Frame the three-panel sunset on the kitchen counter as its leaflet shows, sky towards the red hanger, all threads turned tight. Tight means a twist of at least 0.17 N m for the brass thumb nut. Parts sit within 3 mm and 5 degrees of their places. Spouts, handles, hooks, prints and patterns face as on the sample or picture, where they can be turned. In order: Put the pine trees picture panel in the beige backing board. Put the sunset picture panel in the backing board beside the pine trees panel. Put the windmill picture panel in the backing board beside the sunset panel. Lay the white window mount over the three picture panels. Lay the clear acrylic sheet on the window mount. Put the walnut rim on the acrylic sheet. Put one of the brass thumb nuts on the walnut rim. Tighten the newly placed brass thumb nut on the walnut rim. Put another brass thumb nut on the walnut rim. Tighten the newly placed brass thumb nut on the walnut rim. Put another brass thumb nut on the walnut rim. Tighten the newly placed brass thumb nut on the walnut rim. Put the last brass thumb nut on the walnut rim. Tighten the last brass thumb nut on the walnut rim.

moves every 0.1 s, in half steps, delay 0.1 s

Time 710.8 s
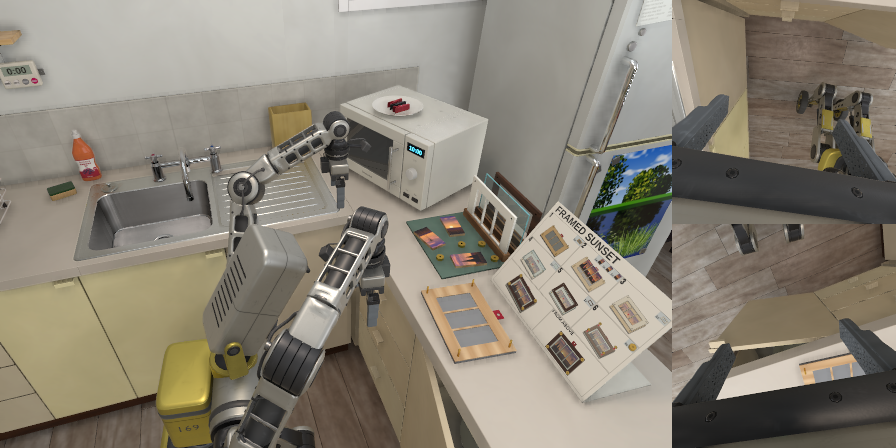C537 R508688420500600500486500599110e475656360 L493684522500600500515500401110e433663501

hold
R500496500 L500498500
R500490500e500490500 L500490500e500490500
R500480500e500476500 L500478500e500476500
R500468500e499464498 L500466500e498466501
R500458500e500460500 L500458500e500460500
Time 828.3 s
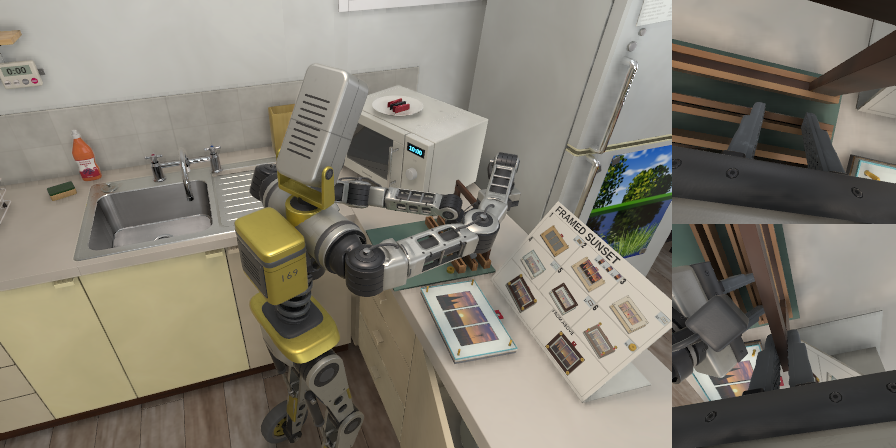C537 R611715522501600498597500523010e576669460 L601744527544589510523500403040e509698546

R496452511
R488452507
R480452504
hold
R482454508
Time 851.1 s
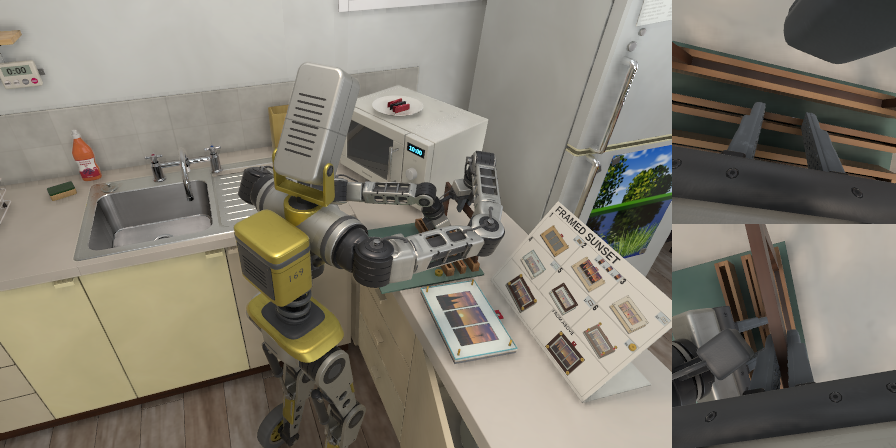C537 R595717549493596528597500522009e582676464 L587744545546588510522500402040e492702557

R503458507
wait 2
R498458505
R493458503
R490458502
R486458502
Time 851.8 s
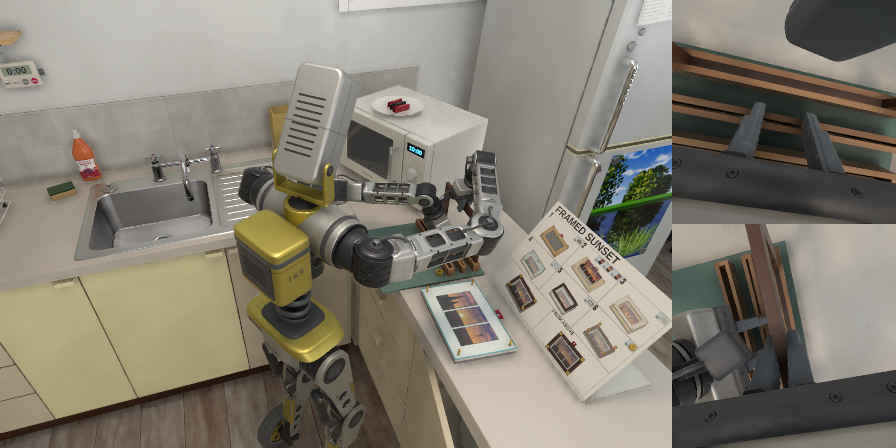C537 R595717549493596528597500523009e582675465 L587744545546588511522500403040e492702557

hold
hold
R492460506
R494460507
R499458507
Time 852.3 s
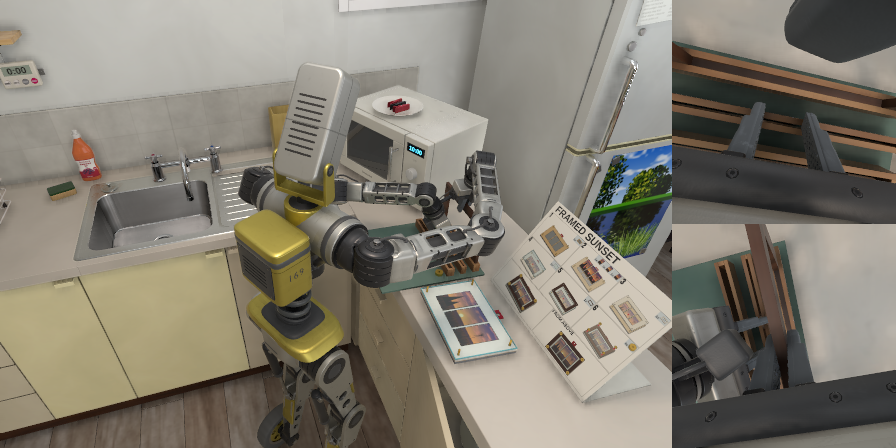C537 R595717549494596527598500522009e582675464 L587744545546588510522500402040e492702557

R501458508
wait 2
R496460506
R493460505
R488460503
R486460502
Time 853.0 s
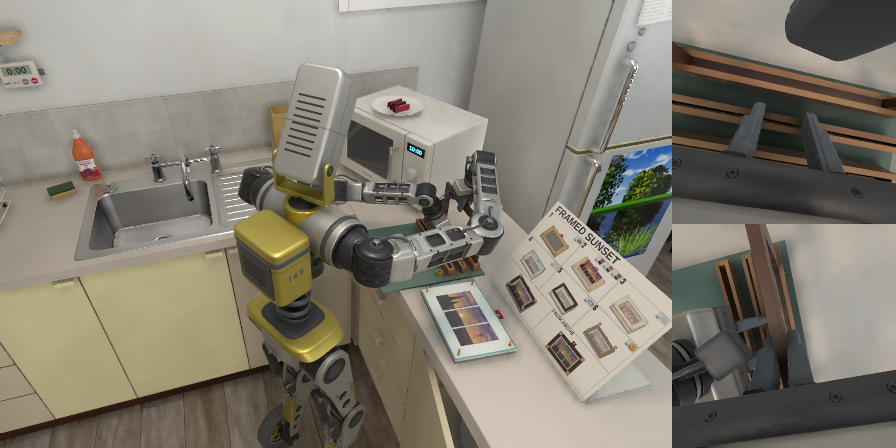C537 R595717549493596527597500522009e582675465 L587744545546588511522500402040e492702557

hold
hold
R490460507
R494460507
R497460508
R501460508
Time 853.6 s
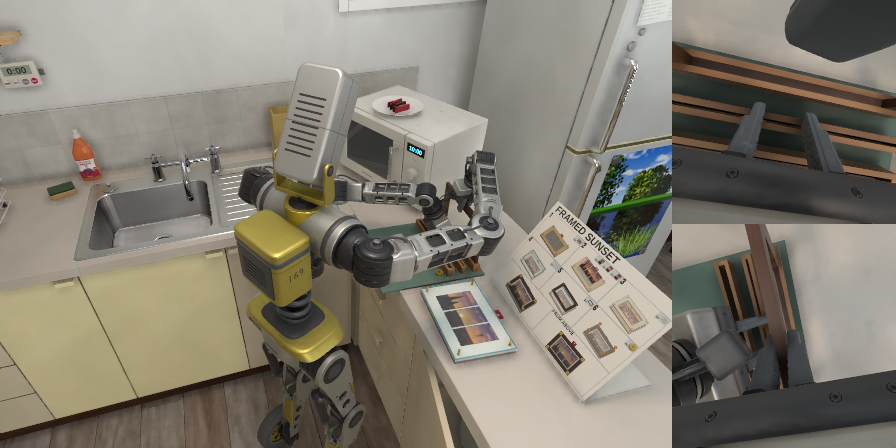C537 R595717549494596527598500522009e582675465 L587744545546588510522500402040e492702557

hold
hold
R496460506
R493460505
hold
hold
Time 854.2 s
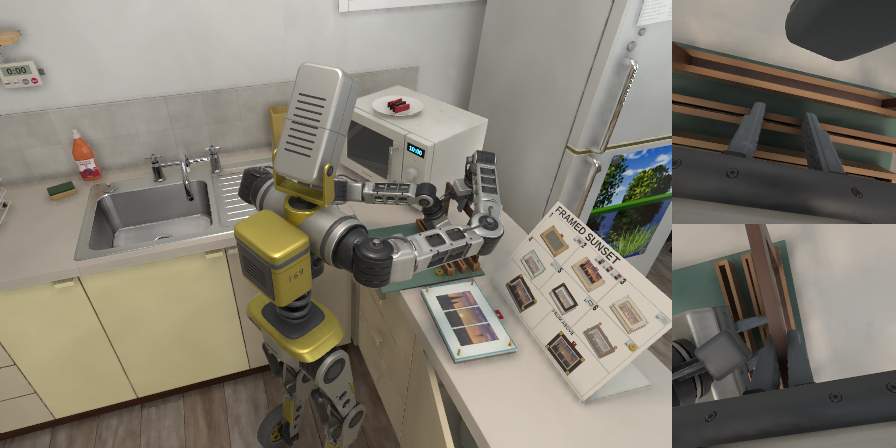C537 R595717549493596527597500522009e582675465 L587744545546588511522500402040e492702557

R489458505
R486458504
R485458504 L495548509498498505500
hold
R490458507
R494460507
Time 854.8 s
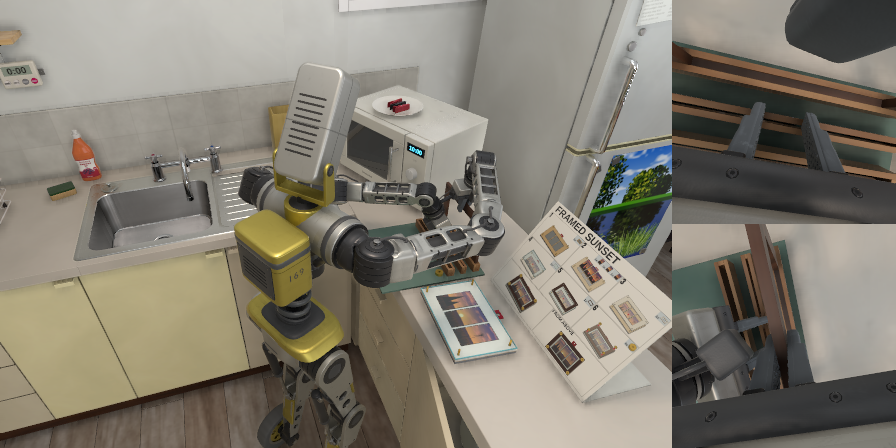C537 R595717549494596527598500522009e582675464 L587744545546588510522500402040e492702557

R497458508
R501458508
hold
hold
R496458506
R492458506
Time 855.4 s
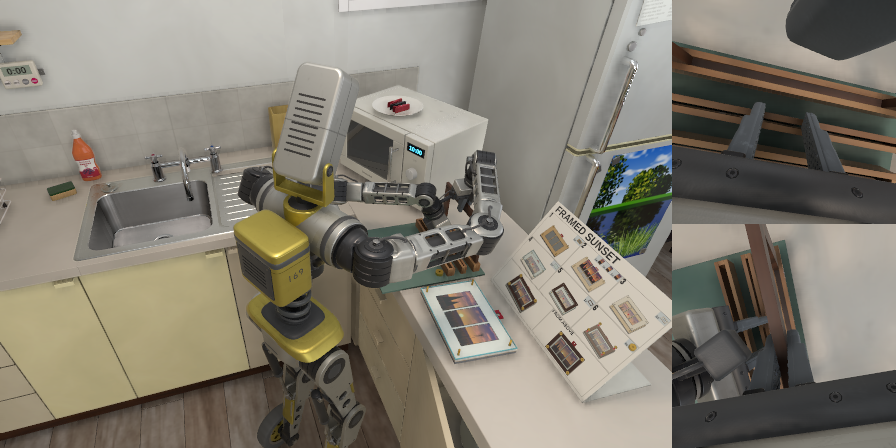C537 R595717549493596527597500522009e582675465 L587744545546588511522500402040e492702557

R489458505
R485458504
hold
hold
R490458507
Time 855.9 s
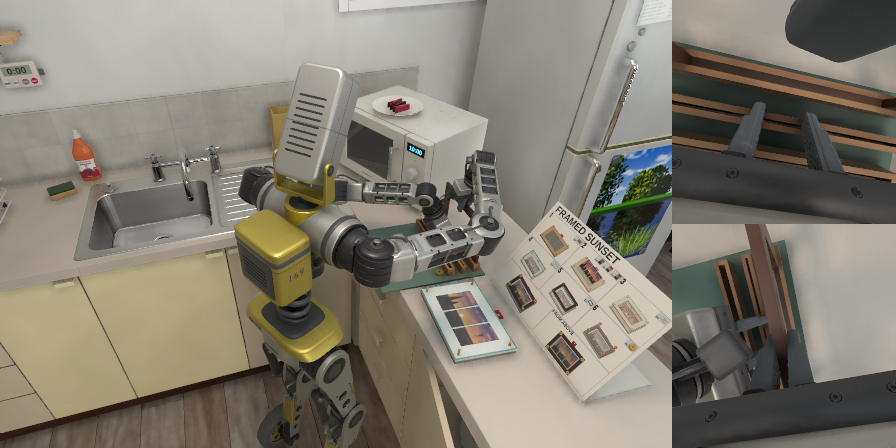C537 R595717549494596527598500522009e582675465 L587744545546588510522500402040e492702557

R492458508
R497458508
R499458509
R501458508
hold
R496458506
R492458506
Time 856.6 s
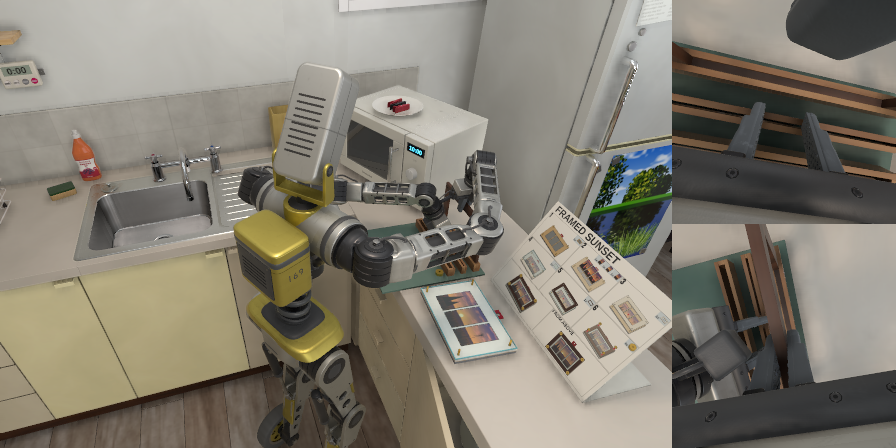C537 R595717549493596527597500522009e582675465 L587744545547588511522500402040e492702557

R489458505
R485458504
hold
hold
R490458507 L495548509
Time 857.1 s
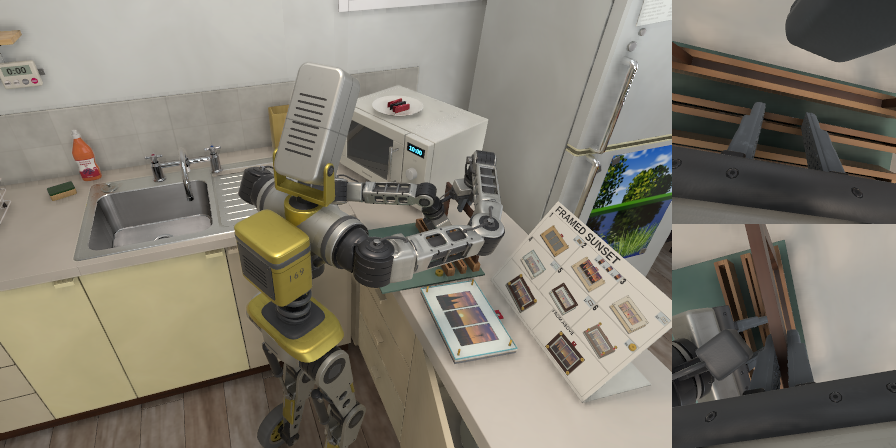C537 R595717549494596527598500522009e582675465 L587744545546588510522500402040e492702557

R492458508
R497458508
R499458509
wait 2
R496458506
R492458506
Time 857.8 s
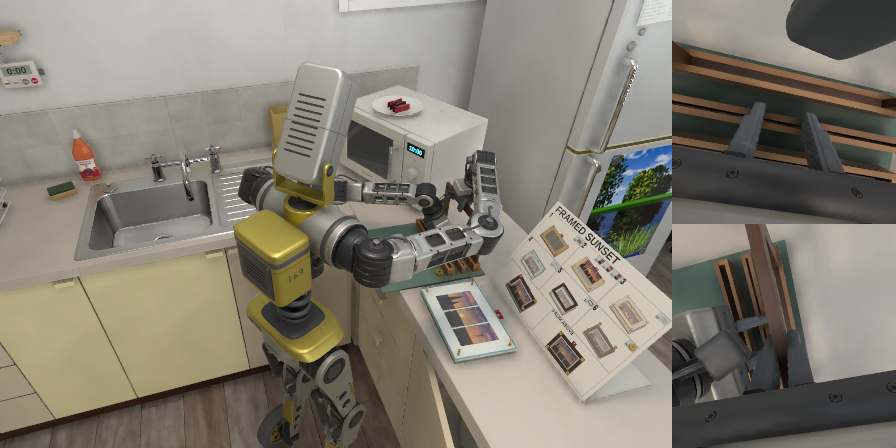C537 R595717549493596527597500522009e582675465 L587744545547588511522500402040e492702557

R489458505
R485458504
hold
hold
R490458507
R492460508
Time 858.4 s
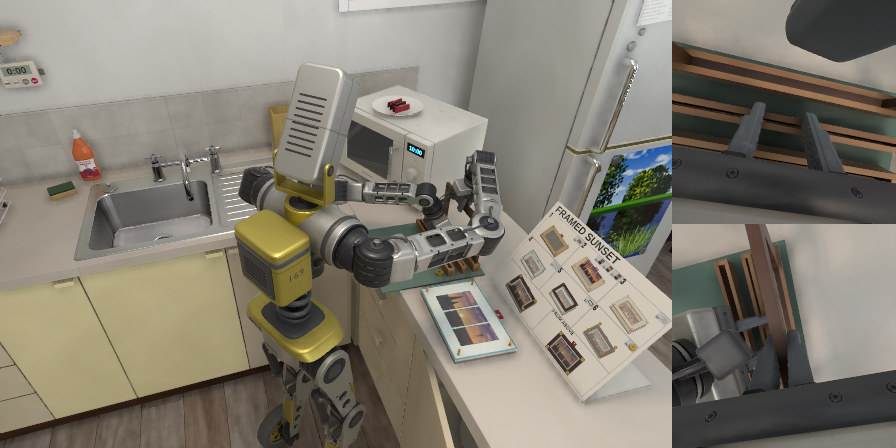C537 R595717549494596527598500522009e582675465 L587744545546588510522500402040e492702557

R497458508
R499458509
hold
R499458509
R497458508
R492458506
